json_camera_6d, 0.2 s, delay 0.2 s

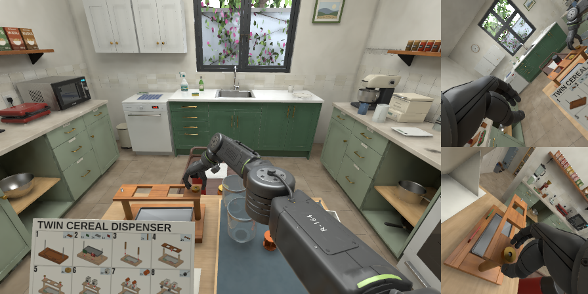R -92 148 754, 0 89 46, -98 -9 16, 40, tips 13 13 104, 20 66 106, 6 66 105, -8 34 55, -18 33 50. L -533 91 287, -7 65 75, -7 75 -66, 16, tips 13 -25 105, 20 -53 105, 5 -54 106, -8 -34 55, -18 -33 50. Base. Head -28 27. Camera 670, 0 -89 -46
{"right": {"position": [-0.092, 0.148, 0.754], "rotation": [-0.187, 0.451, -0.873, -0.982, -0.089, 0.164], "gripper": 0.040, "thumb": [0.013, 0.013, 0.104], "index": [0.020, 0.066, 0.106], "middle": [0.006, 0.066, 0.105], "ring": [-0.008, 0.034, 0.055], "little": [-0.018, 0.033, 0.050]}, "left": {"position": [-0.533, 0.091, 0.287], "rotation": [0.995, 0.101, 0.006, -0.072, 0.750, -0.657], "gripper": 0.016, "thumb": [0.013, -0.025, 0.105], "index": [0.020, -0.053, 0.105], "middle": [0.005, -0.054, 0.106], "ring": [-0.008, -0.034, 0.055], "little": [-0.018, -0.033, 0.050]}, "base": [0.000, 0.000, 0.000], "head": [-0.485, 0.476]}

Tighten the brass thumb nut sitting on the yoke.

{"right": {"position": [-0.092, 0.149, 0.755], "rotation": [-0.187, 0.449, -0.874, -0.982, -0.087, 0.165], "gripper": 0.040, "thumb": [0.013, 0.013, 0.104], "index": [0.020, 0.066, 0.106], "middle": [0.006, 0.066, 0.105], "ring": [-0.008, 0.034, 0.055], "little": [-0.018, 0.032, 0.050]}, "left": {"position": [-0.534, 0.092, 0.287], "rotation": [0.995, 0.100, 0.006, -0.071, 0.750, -0.658], "gripper": 0.017, "thumb": [0.013, -0.024, 0.105], "index": [0.020, -0.053, 0.105], "middle": [0.005, -0.053, 0.106], "ring": [-0.008, -0.034, 0.055], "little": [-0.018, -0.033, 0.050]}, "base": [0.000, 0.000, 0.000], "head": [-0.485, 0.476]}
